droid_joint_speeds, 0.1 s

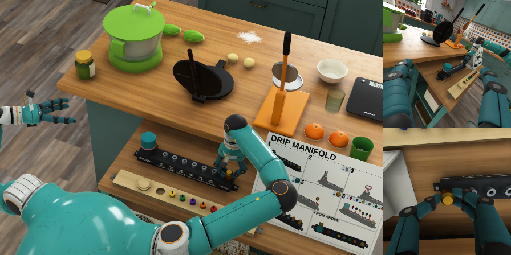R joints 121 76 -80 100 -78 89 141, 536 -238 871, 1 0 -100, 0 100 0, 18, tips 0 -19 145, 12 16 146, -12 17 146. L joints 33 49 59 133 -72 80 -81, 406 301 1054, 65 -75 -14, -68 -65 33, 126, tips 0 75 145, 12 -74 147, -12 -74 147. Torso joints 334. Base. Camera -696 -577 2365, 66 26 -71, 40 -92 3

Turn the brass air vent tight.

[-0.02, 0.01, 0.02, 0.00, -0.01, 0.00, -0.23, 0.85, 0.000, -0.043, 0.010, 0.000, 0.031, 0.005, 0.000, 0.031, 0.005, 0.00, 0.00, 0.00, 0.00, 0.00, 0.00, 0.00, 0.00, 0.000, 0.000, 0.000, 0.000, 0.000, 0.000, 0.000, 0.000, 0.000, 0.000, 0.000, 0.000, 0.00]
